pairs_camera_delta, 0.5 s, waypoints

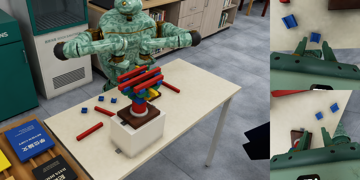R -91 -54 1281, -4 82 57, -91 -26 32, 36. L 54 -100 1538, -3 82 57, -89 24 -39, 45. Base. Camera 1642, 3 -82 -57

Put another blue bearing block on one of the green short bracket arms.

R: position x=-31 y=+84 z=+56 rotation rx=+1.1 ry=-14.0 rz=-9.6 | L: position x=+0 y=+0 z=+0 rotation rx=+0.0 ry=+0.0 rz=+0.0 | base forward=+0 left=+0 turn_left=+0.0
